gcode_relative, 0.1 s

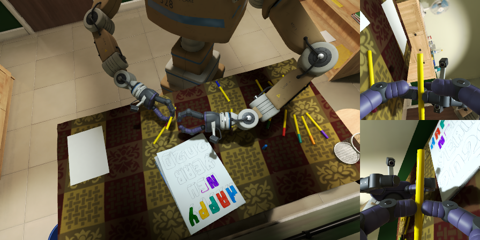R 492 173 104, 16 96 -22, 23 -25 -94, 3, tips 0 -11 130, 0 9 130. L 510 199 115, 47 -88 -9, -13 -17 98, 23, tips 0 20 130, 0 -19 131. Camera 753 387 734, -37 -27 -89, -48 88 -6

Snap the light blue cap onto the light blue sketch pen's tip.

T1 G91 G1 X0.0 Y0.5 Z0.1 A0.0 B0.0 C0.0 S0.0
T2 G91 G1 X-3.3 Y8.9 Z0.5 A-0.4 B3.2 C1.3 S22.9
